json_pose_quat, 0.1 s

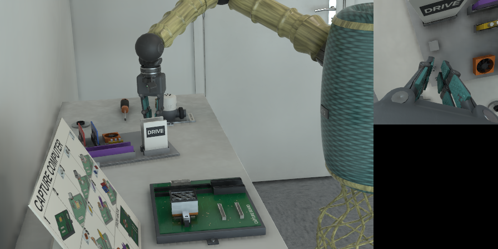R 671 -238 68, 0 0 -100, 95 -32 0, 20. Camera 766 1522 626, -11 -94 -31, -99 12 -3
{"arm": {"position": [0.671, -0.238, 0.068], "rotation": [0.001, 0.811, 0.585, -0.002], "gripper": 0.020}}

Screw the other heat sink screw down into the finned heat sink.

{"arm": {"position": [0.670, -0.238, 0.052], "gripper": 0.019}}
